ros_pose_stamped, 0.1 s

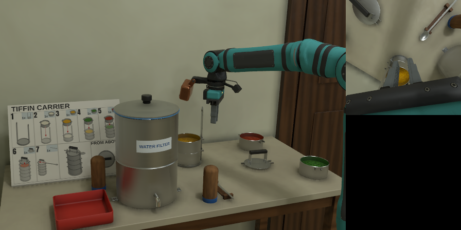R 609 260 216, 1 0 -100, -86 50 0, 20. Base. Camera -800 772 679, 93 -23 -29, -24 -97 2
pose: {position: {x: 0.6091, y: 0.2600, z: 0.2161}, orientation: {x: -0.498, y: 0.867, z: 0.000, w: 0.004}}
gripper: {position: 0.0204}
base: {forward: 0.0000, left: 0.0000, turn_left: 0.000}

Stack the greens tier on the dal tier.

pose: {position: {x: 0.5746, y: 0.1887, z: 0.2100}, orientation: {x: -0.348, y: 0.937, z: -0.003, w: 0.000}}
base: {forward: 0.0001, left: -0.0001, turn_left: 0.000}
